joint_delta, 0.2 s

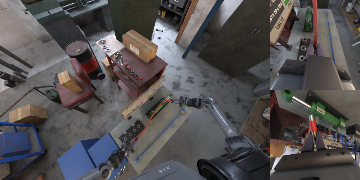R joints -19 43 12 73 -58 9 -18, 361 -459 188, 52 51 -69, -83 48 -27, 14. L joints 10 44 -97 106 19 -7 9, 168 -10 193, 31 -79 -52, -95 -29 -12, 14. Torso joints 756. Base. Camera 218 -20 1027, 40 -14 -90, -33 -95 0

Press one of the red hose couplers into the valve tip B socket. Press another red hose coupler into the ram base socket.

R471446533532514526533486 L463473522463568550515486 B500500500
